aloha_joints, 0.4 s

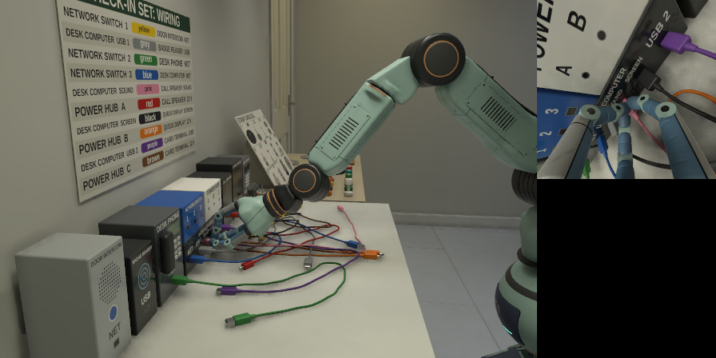R joints -13 30 100 32 -22 154, 688 116 36, 85 1 -53, -53 0 -85, 0, tips 0 -1 142, 11 3 145, -11 3 145. Torso joints 115. Base. Camera 393 1000 381, 18 -96 -22, -98 -19 -1
[-0.226, 0.515, 1.744, 0.566, -0.391, 2.686, 0.00, 0.000, -0.001, 0.142, 0.011, 0.003, 0.145, -0.011, 0.003, 0.145, 0.115, 0.000, 0.000, 0.000]

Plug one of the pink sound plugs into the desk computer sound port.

[-0.225, 0.518, 1.744, 0.562, -0.392, 2.691, 0.00, 0.000, -0.002, 0.141, 0.010, 0.003, 0.144, -0.010, 0.003, 0.144, 0.115, 0.000, 0.000, 0.000]
